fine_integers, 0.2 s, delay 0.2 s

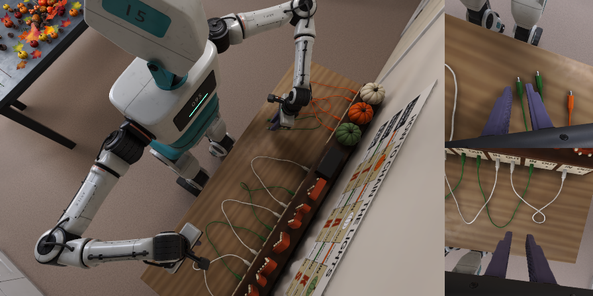R 370 -371 231, 6 0 -100, 0 -100 0, 26. L 333 215 49, -23 -13 -97, -48 88 0, 26. Base. Camera 493 -247 1123, -25 22 -94, 82 57 -9
36998,-37060,23130,-31362,47,-896,2565,33273,21491,4943,7146,-27943,999,2564,0,0,0

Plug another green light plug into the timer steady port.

37008,-37063,23122,-31365,49,-896,2565,33210,21581,1565,7143,-27950,997,2564,10,-2,-1
